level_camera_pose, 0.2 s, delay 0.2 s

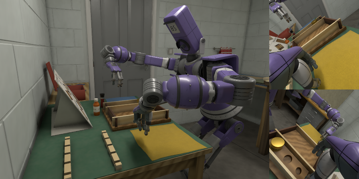R -112 208 1017, -2 100 -6, 56 -4 -82, 65, tips 15 6 124, 24 87 126, 6 87 125, -10 41 66. L 43 334 652, 0 100 0, 33 0 -94, 28, tips 15 -25 124, 23 -68 126, 6 -68 125, -10 -40 66. Base. Camera 395, 0 23 97, 100 -1 0
R472552504498600494556496418065t500500500i500500500m500500500r500500500 L511583413500600500533500406028t500500500i500500500m500500500r500500500 B500500500

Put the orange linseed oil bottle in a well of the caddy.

R469553503498600494551496414066m500499500 Lt500501500
